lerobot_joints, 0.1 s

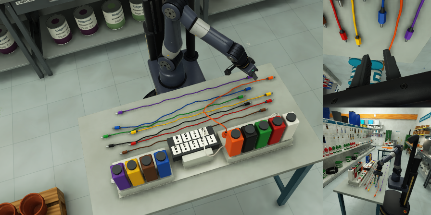R joints -47 13 102 23 42 103, 319 357 109, 9 47 -88, -93 -27 -24, 24. Torso joints 378. Base. Camera 1222 -237 1443, -55 7 -83, 27 96 -10
{"j1.pos": -46.5, "j2.pos": 13.2, "j3.pos": 101.9, "j4.pos": 22.7, "j5.pos": 42.3, "j6.pos": 103.2, "grip.pos": 22, "t1.pos": 378.1, "forward.pos": 0.0, "left.pos": 0.0, "turn_left.pos": 0.0}

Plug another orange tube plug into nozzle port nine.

{"j1.pos": -49.9, "j2.pos": 16.2, "j3.pos": 103.9, "j4.pos": 37.4, "j5.pos": 34.5, "j6.pos": 105.0, "grip.pos": 22, "t1.pos": 378.1, "forward.pos": 0.0, "left.pos": 0.0, "turn_left.pos": 0.0}
